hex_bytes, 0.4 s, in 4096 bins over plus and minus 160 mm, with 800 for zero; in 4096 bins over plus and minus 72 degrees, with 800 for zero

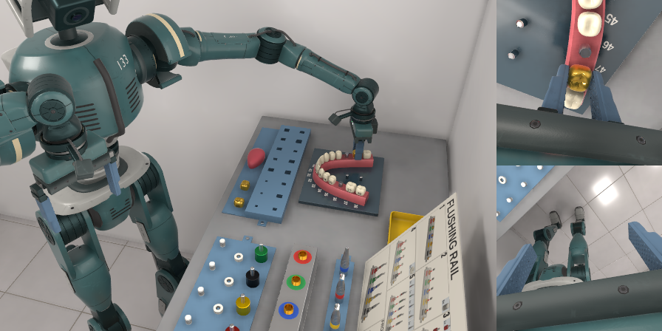R -295 553 606, 0 100 0, -67 0 -75, 110. L 305 868 1162, 1 100 0, 2 0 100, 25. Base. Camera 923, -2 62 79, 100 3 0

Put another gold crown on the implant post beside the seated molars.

800800800800800800000800800800800800800A20800800800
